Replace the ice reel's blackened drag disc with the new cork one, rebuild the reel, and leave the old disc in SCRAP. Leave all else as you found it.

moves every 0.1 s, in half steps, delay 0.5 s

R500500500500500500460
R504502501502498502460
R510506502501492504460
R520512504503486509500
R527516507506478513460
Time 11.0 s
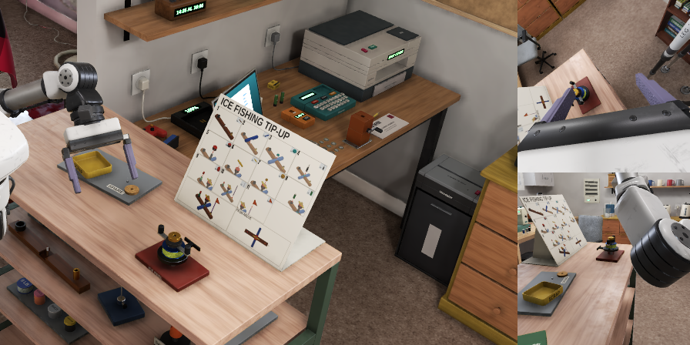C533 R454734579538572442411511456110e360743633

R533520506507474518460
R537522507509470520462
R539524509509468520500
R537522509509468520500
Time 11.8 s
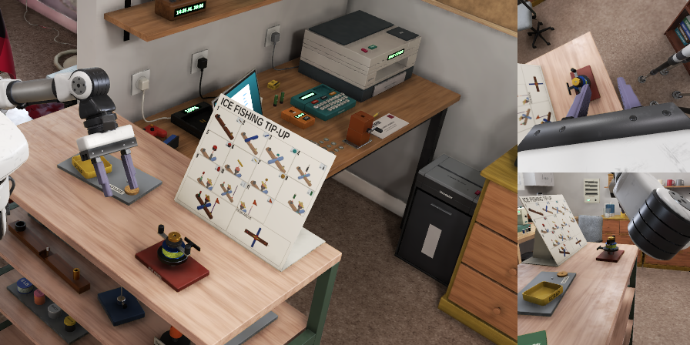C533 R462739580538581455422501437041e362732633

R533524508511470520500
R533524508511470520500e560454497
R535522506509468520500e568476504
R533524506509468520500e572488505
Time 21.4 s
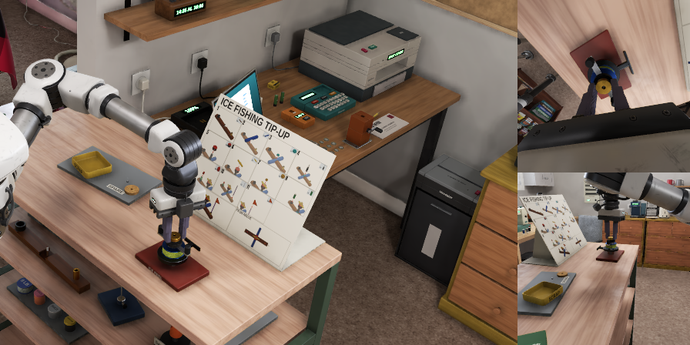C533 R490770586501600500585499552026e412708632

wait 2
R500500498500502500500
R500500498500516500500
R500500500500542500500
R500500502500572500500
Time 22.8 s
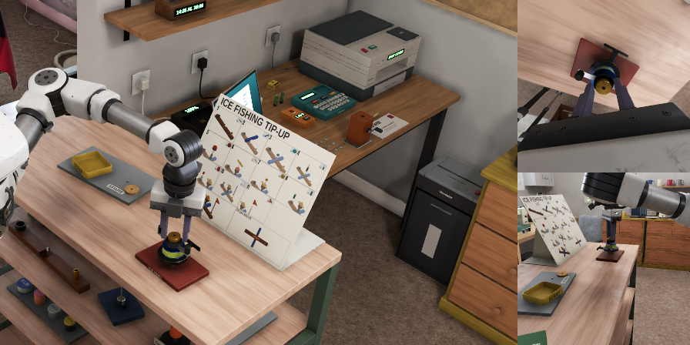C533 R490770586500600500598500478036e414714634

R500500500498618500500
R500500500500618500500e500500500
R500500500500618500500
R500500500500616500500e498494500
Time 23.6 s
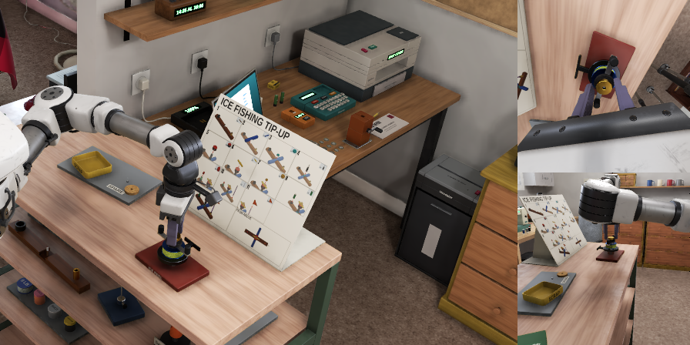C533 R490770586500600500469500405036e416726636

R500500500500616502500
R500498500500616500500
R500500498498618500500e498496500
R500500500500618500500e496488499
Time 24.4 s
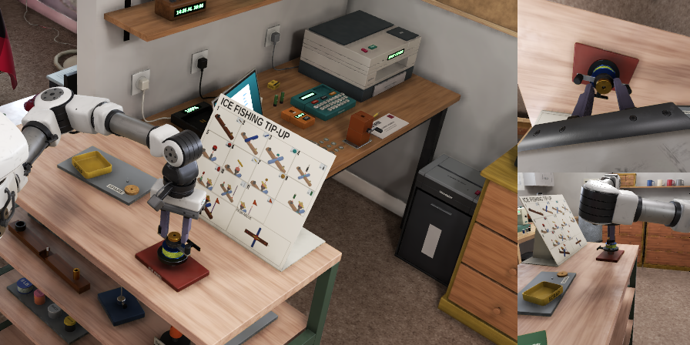C533 R490770586500600500408500539036e416727636

R500500500498590500500
R500500500500562500500
R500500500500530500500
hold
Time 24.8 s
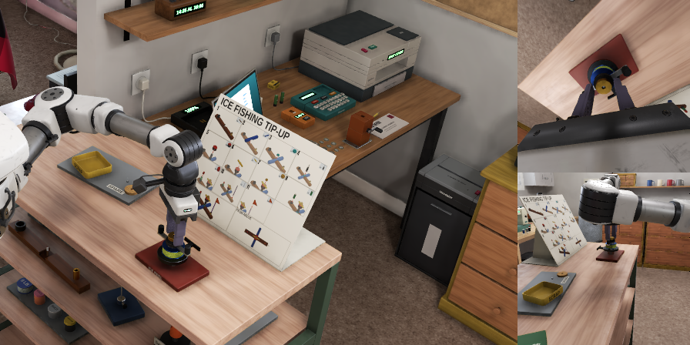C533 R490770586500600500468500595036e416726636

hold
R500500500500498500484
R500500500
hold
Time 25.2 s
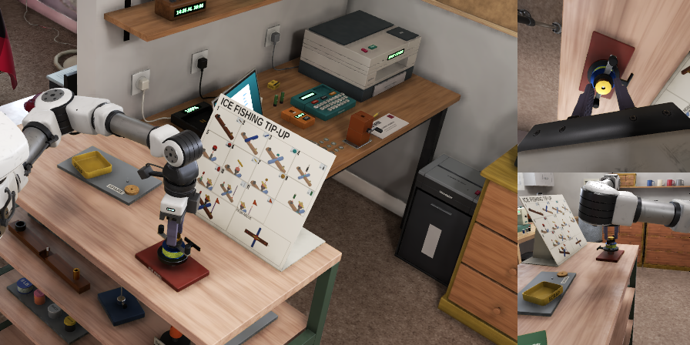C533 R490770586500600500523500597036e417727636

hold
R500500500500496500500
R500500500500472500500
R500500502500444500492
R500500502500414500500
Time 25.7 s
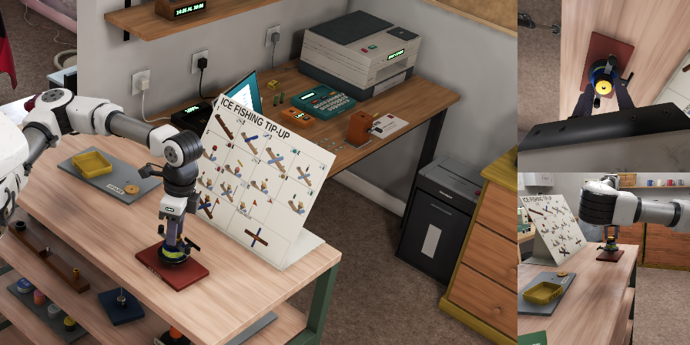C533 R490770586500600500523500597029e417727636

R500500502502394500500
R500500502502384500500
R500500502502384500500
R500500502502382500500
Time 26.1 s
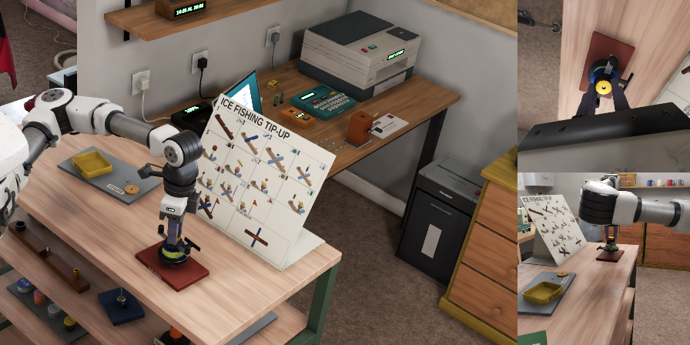C533 R490770586500600500516500599026e417727636

R500500502502382500500
R500500502502382500500e492454488
R500500502502382500500
R500500502502382502500e496464489
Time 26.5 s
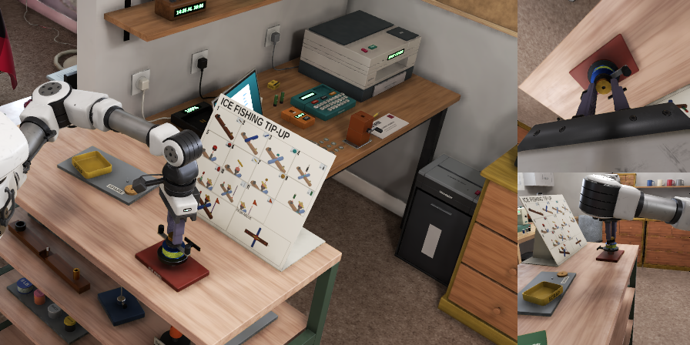C533 R490770586500600500450500586026e415722635

R500500502502384502500e503492496
R500500502502384500500
R500500500500382500500e502506502
R500500502500382500500e502502500
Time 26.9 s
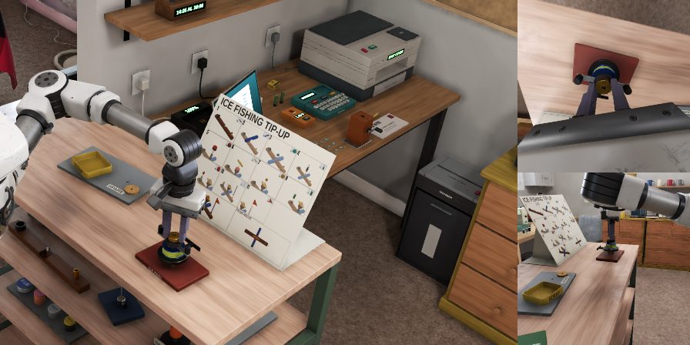C533 R490770586501600500402501521026e413714634

R500500502500382500500e500506502
R500500502502382500500e500500500
R500500502502382500500e500496498
R500500500502382500500e502502500
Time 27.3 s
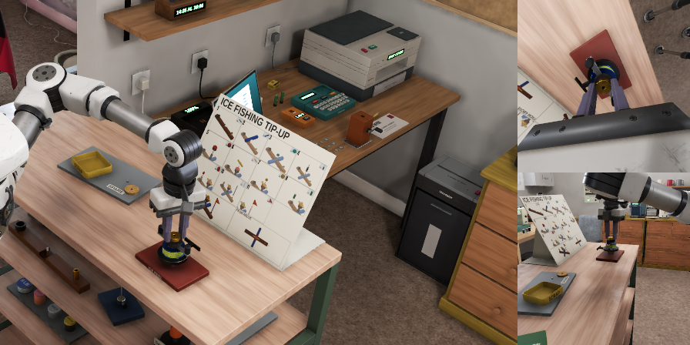C533 R490770586500600500418500442026e413710633

R500500502502382500500
R500500502502382500500e502502500
R500500502502382500500e502500500
R500500502502384500500e504506501
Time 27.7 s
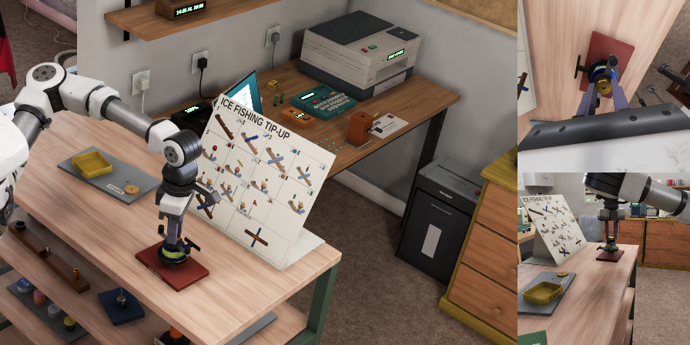C533 R490770586500600500488500401026e413711633

R500500502502384502500e504500499
R500500502502382502500
R500500502502384502500e502496498
R500500502502400502500e504504501
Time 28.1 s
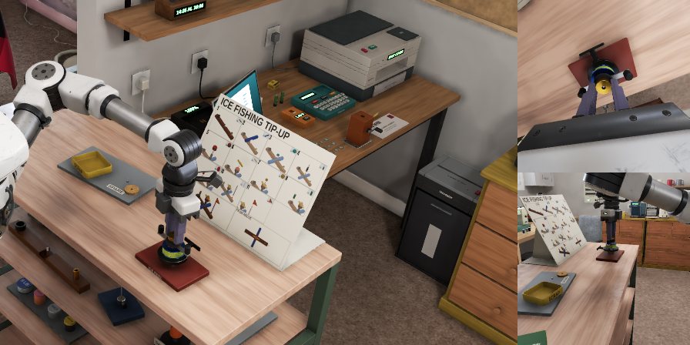C533 R490770586501600500566499425026e412710633

R500500502500422502500
R500500502500456502500
hold
R500500502500496502500
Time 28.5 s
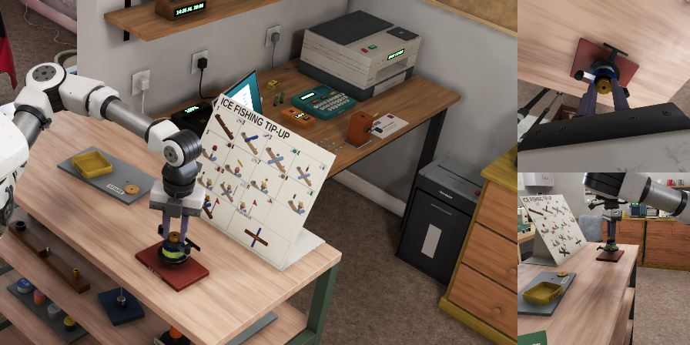C533 R490770586501600500600499497026e412710633

hold
hold
R500500502500502502510
hold
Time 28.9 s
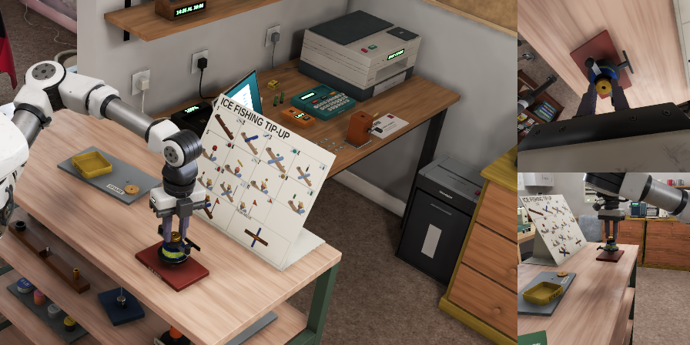C533 R490770586501600500586500551026e412709632

hold
hold
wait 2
R500500498500506500500
R500500500500528500500
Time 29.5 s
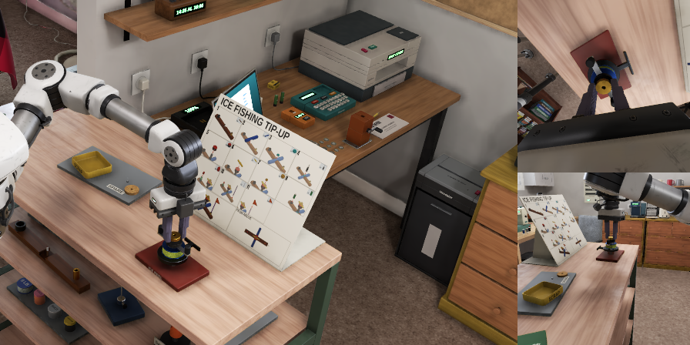C533 R490770586500600500585500552026e413709632

R500500500500556500500
R500500500500586500500
R500500500500606500500e508540512
R500500498498614500500
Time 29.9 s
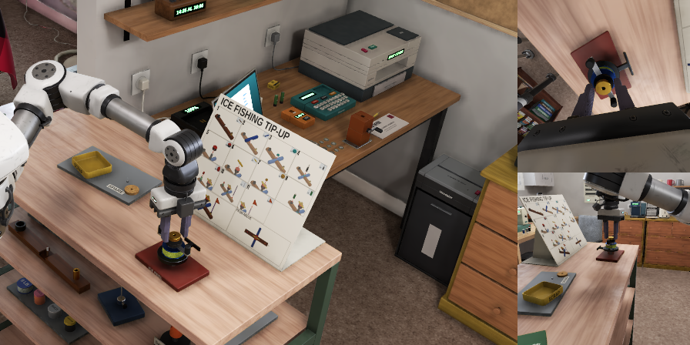C533 R490770586500600500585500552036e413709632

R500502500498616500500
R500500500500618500500
R500500500500618500500
R500500500500618500500e509534504
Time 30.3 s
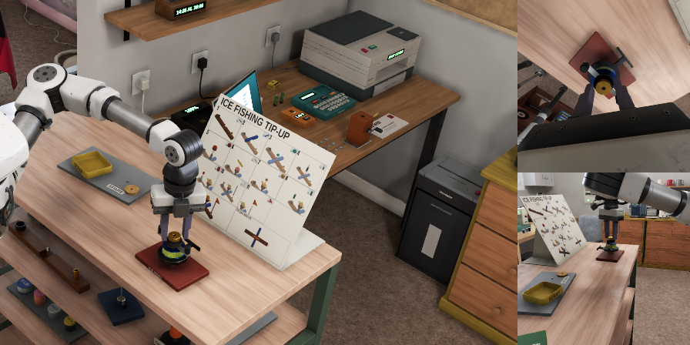C533 R490770586500600500598500518036e413712633

R500500500500618500500
R500500500500618500500e504512501
R500500500500616500500e498494500
R500500500500616500500
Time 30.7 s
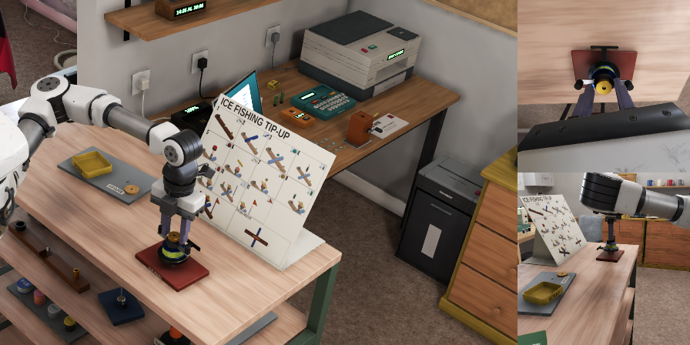C533 R490770586500600500580500441036e415720635

R500500500500618502500e506514501
R500500500498618502500e498494500
R500500500498618500500
R500500500500618500500e500500500
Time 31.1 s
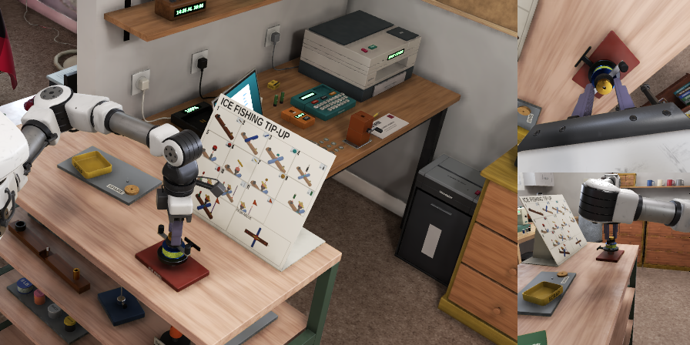C533 R490770586500600500510500400036e416725636

R500502500500618500500e500494498
R500500500500616500500
R500498500500616500500
R500500500500618502500e500496500
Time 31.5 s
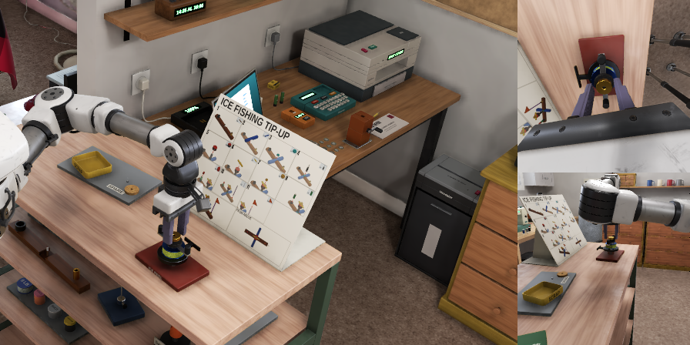C533 R490770586500600500433500426036e416725636

R500502500500618502500e498490500
R500500500500618500500
R500500498498618500500e500502500
R500500500498618500500e498490498
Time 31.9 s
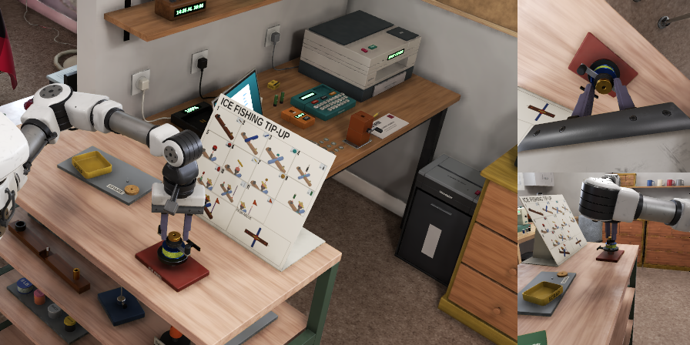C533 R490770586500600500400500500036e416725636

R500500500500614500500
R500500500500598500500
R500500500500576500500
R500500500500544500500
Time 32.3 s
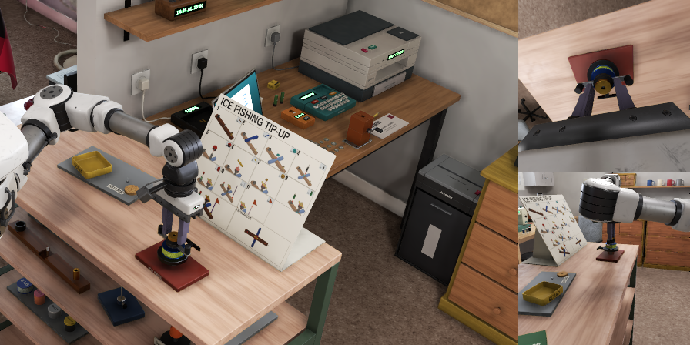C533 R490770586500600500433500574036e416726636

hold
hold
R500500500500500500500
hold
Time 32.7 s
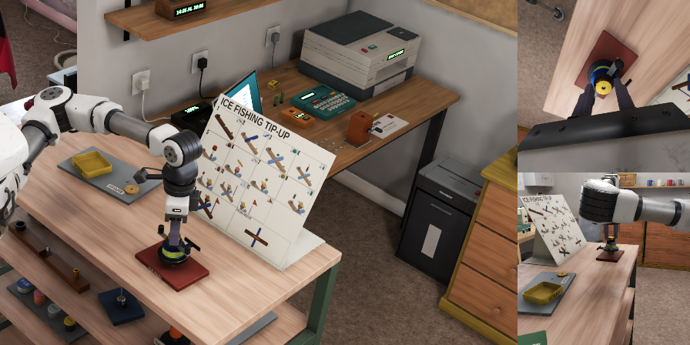C533 R490770586500600500505500600036e416727636

R500500500500500500484
hold
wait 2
R500500500500496500500
R500500500500472500500
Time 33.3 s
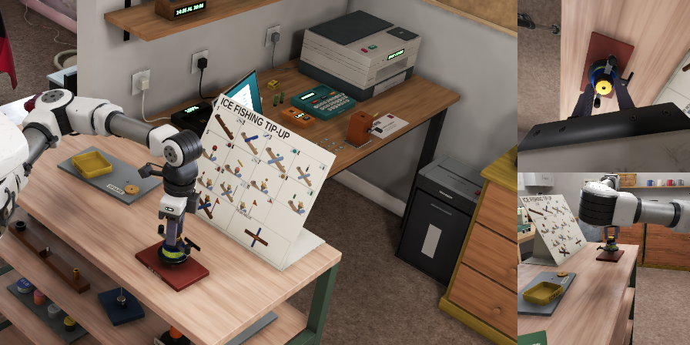C533 R490770586500600500524500597036e417728636

R500500500500444500491
R500500502500414500500
R500500502502394500500
R500500500502386500500
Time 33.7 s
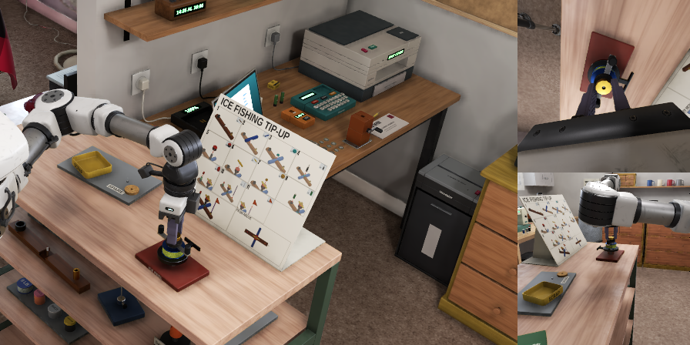C533 R490770586500600500524500597027e417728636

R500500500502384500500
R500500502502382500500
R500500502502382500500
R500500502502382500500
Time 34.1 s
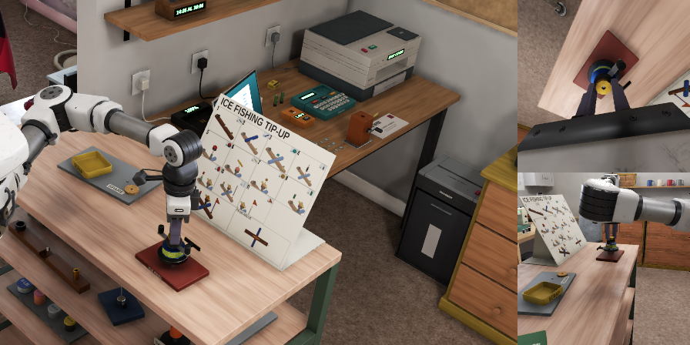C533 R490770586500600500479500598027e416725636

R500500502502382500500
R500500502502382502500
R500500502502384502500e497476493
R500500502502384502500e501490496
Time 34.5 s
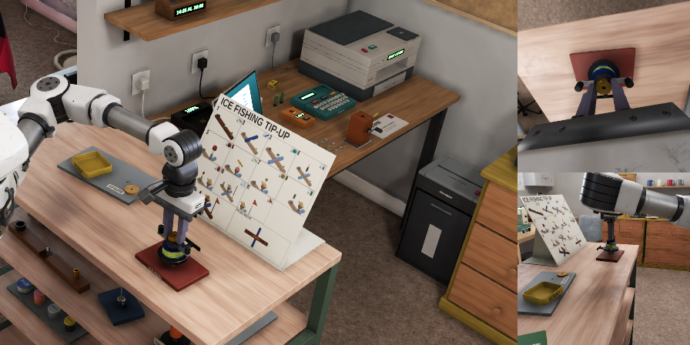C533 R490770586501600500414501551027e414719635

R500500502502382502500e503492496
R500500500500382500500e502502500
R500500502500382500500
R500500502500382500500e502506500
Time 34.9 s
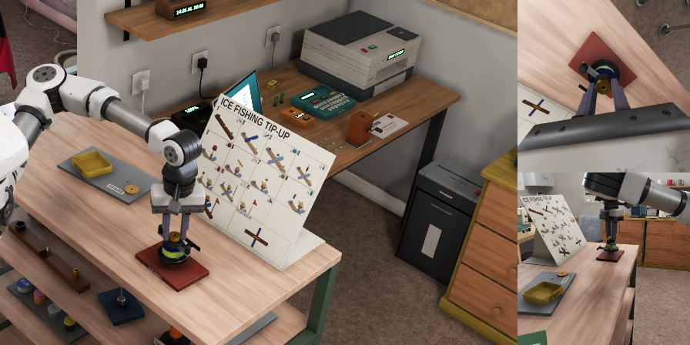C533 R490770586501600500405501470027e413712633

R500500502502382500500e502502500
R500500502502384500500e502506502
R500500502502384500500e502500500
R500500502502382500500e500496498
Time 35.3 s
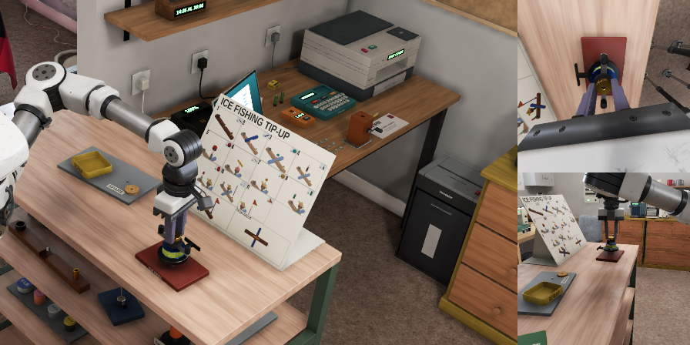C533 R490770586500600500458500409027e413710633

R500500502502382500500e500500500
R500500502502382500500e501492496
R500498502502382500500e504504501
R500498502502382500500
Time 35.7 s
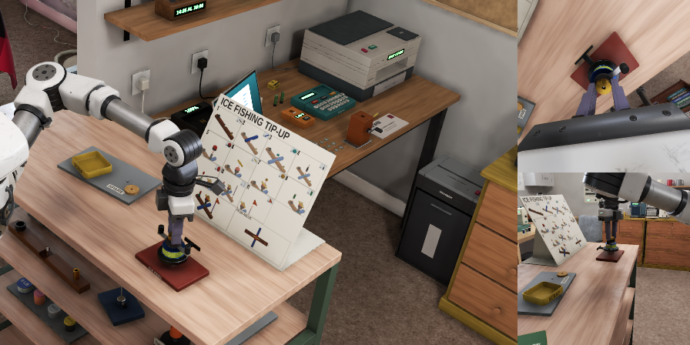C533 R490770586500600500538500408027e413710633

R500496502502386502500e499478492
R500494502502402502500
R500494502502422502500e501486494
R500494502502454502500
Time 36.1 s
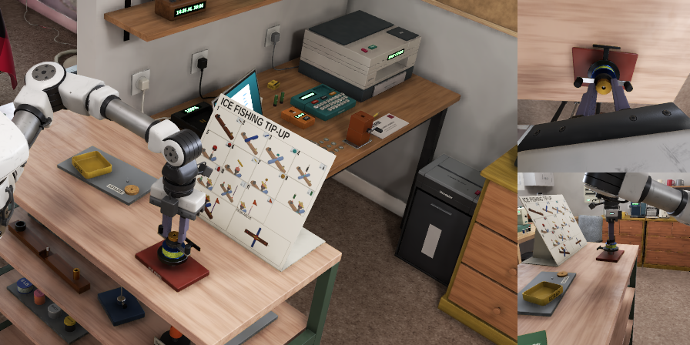C533 R490770586501600500594499466027e412710633

hold
hold
R500494502500500500500
hold
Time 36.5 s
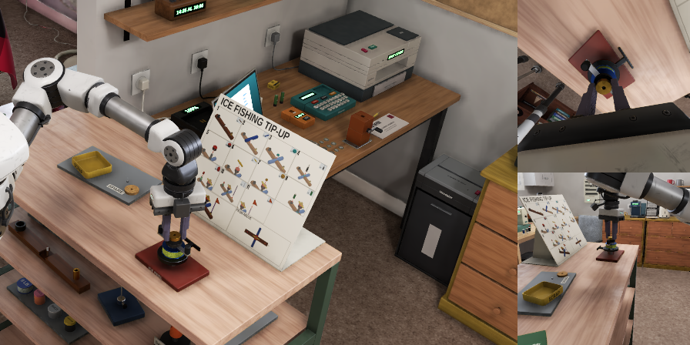C533 R490770586501600500592499539027e412707632

hold
R500494502500502500510
R500494502500502500509
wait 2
R500500500500504502500
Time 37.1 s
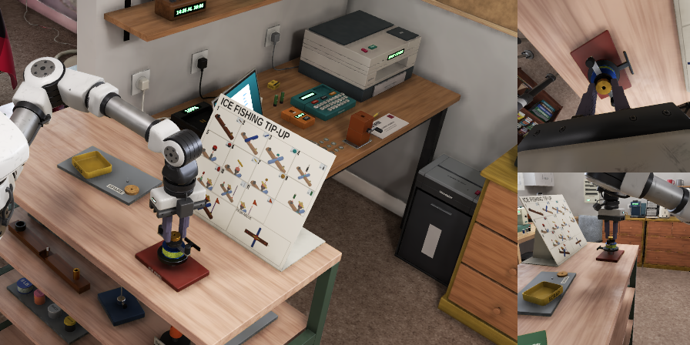C533 R490770586500600500586500551027e412707632

R500500500500528502500
R500500498500556500500
R500500500500586500500e506534511
R500502500500606500500
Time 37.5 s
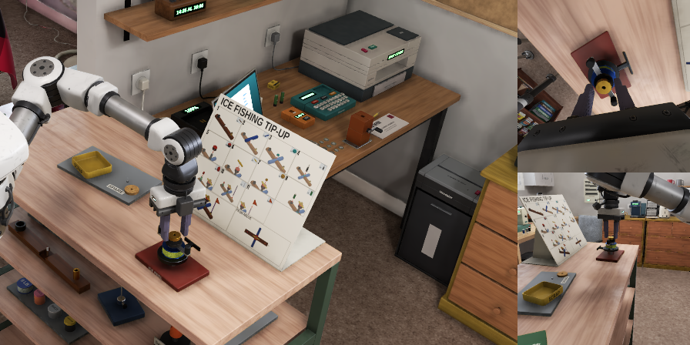C533 R490769586501600500586499551037e412707632

R500502500498614500500
R500502498498616500500
R500500498500618500500e511540508
R500500500500618500500
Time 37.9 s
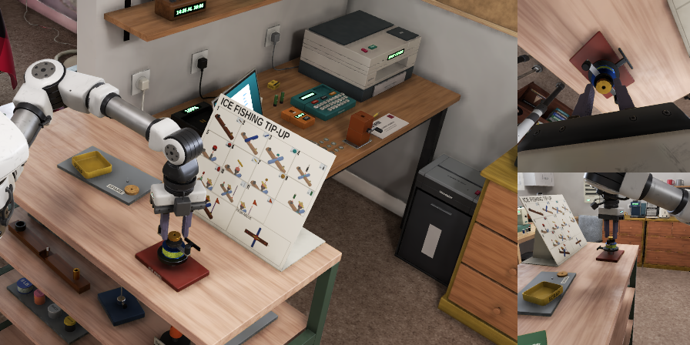C533 R490769586500600500596500527036e412708632

R500500500500618500500
R500500500500616500500
R500502500500616500500
R500500500500616500500e500500500
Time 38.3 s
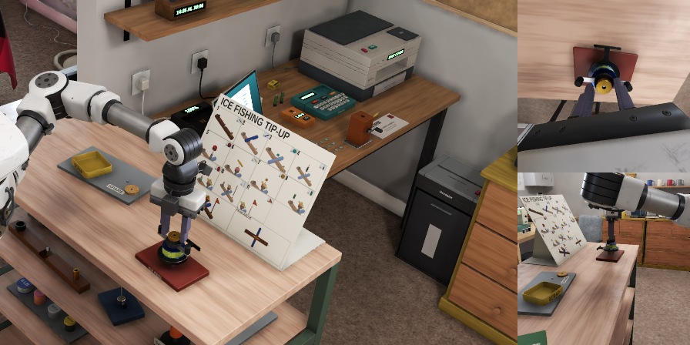C533 R490769586500600500586500449036e414716634

R500500500500618500500
R500500500500618500500
R500502500498618502500e500500500
R500502500500616502500e500490498
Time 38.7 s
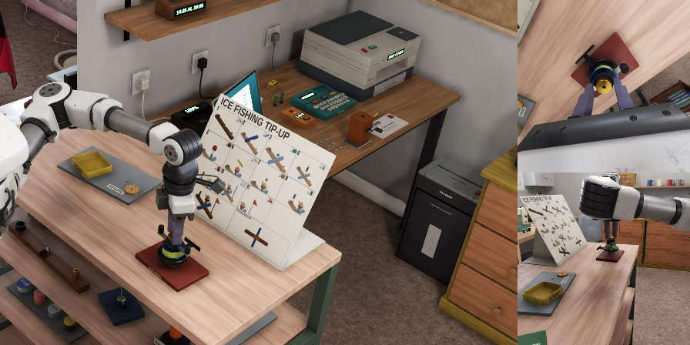C533 R490769586500600500520500402036e416723636

R500500500500616500500
R500500500498618500500e500504500
R500500500498618500500e498490498
R500500500500616500500
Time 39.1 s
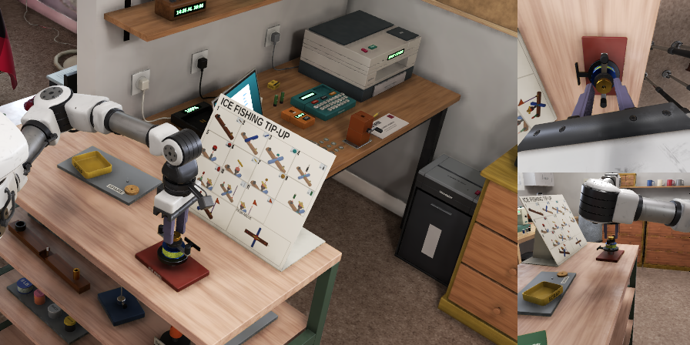C533 R490769586501600500441500419036e416726636

R500500500500616500500e500498500
R500502500500616500500e498494500
R500500500500618500500
R500500500500618500500e504512501
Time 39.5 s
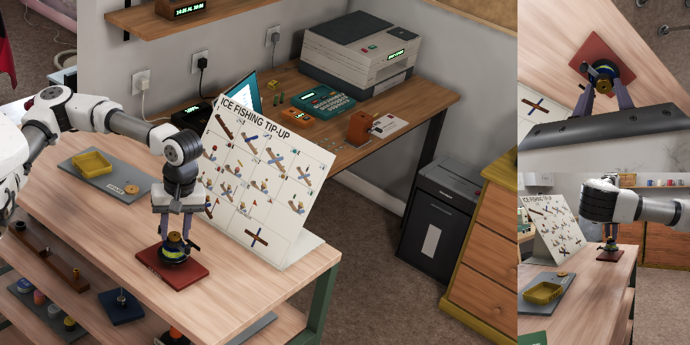C533 R490770586500600500401500489036e416726636

R500500500500618502500e502496498
R500500500500614500500
R500500500500598500500e502506500
R500502500500576500500
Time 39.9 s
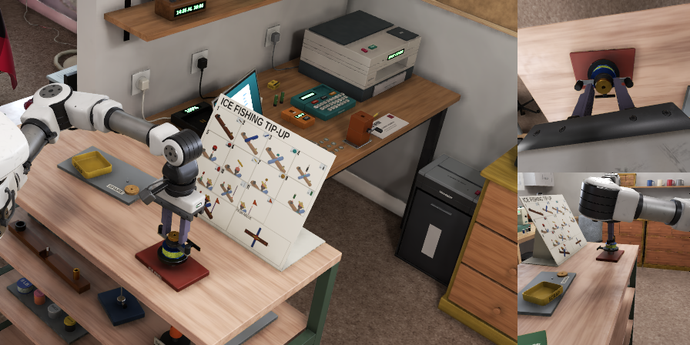C533 R490770586500600500425500566036e416724636

R500500500500544500500
hold
hold
hold
